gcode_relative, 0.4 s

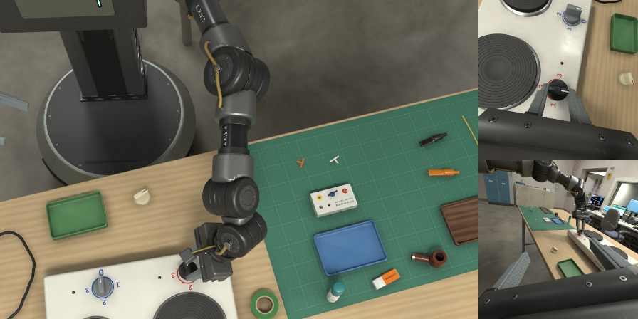R 419 -104 1016, 32 93 -16, 87 -22 43, 110. L 723 262 902, 6 -50 -87, -99 -12 1, 35. Camera 1093 298 2290, -40 5 -91, 6 100 3

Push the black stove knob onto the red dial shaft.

T1 G91 G1 X0.0 Y-0.1 Z0.0
T2 G91 G1 X-0.1 Y-0.3 Z-5.8 A-0.1 B-0.2 C-0.2 S0.5
